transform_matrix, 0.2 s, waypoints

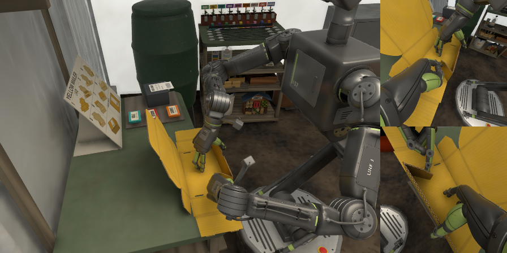R 424 20 815, -28 -13 -95, 86 40 -31, 96, tips 15 -14 122, 24 106 124, 6 106 125, -10 40 66, -21 39 60. L 408 187 833, -57 -32 -76, -57 82 9, 0, tips 26 -83 88, 21 -111 122, 5 -37 69, -9 -34 63, -20 -35 59. Base. Camera 639 728 1504, -15 -79 -59, -98 22 -3
right matrix: -0.426 0.861 -0.278 0.424 0.905 0.404 -0.134 0.020 -0.003 -0.309 -0.951 0.815; gripper: 0.096; thumb: 0.015 -0.014 0.122; index: 0.024 0.106 0.124; middle: 0.006 0.106 0.125; ring: -0.010 0.040 0.066; little: -0.021 0.039 0.060
left matrix: -0.592 -0.567 -0.573 0.408 -0.477 0.819 -0.318 0.187 0.650 0.085 -0.755 0.833; gripper: 0.000; thumb: 0.026 -0.083 0.088; index: 0.021 -0.111 0.122; middle: 0.005 -0.037 0.069; ring: -0.009 -0.034 0.063; little: -0.020 -0.035 0.059
base: 0.000 0.000 0.000

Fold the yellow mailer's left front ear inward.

right matrix: -0.430 0.849 -0.307 0.423 0.903 0.406 -0.141 0.019 0.005 -0.338 -0.941 0.807; thumb: 0.015 -0.012 0.123; index: 0.023 0.107 0.124; middle: 0.009 0.121 0.122; ring: -0.010 0.040 0.067; little: -0.021 0.039 0.059
left matrix: -0.611 -0.455 -0.648 0.402 -0.460 0.870 -0.177 0.175 0.644 0.190 -0.741 0.838; thumb: 0.026 -0.084 0.087; index: 0.022 -0.110 0.122; middle: 0.005 -0.037 0.070; ring: -0.009 -0.035 0.064; little: -0.020 -0.036 0.059
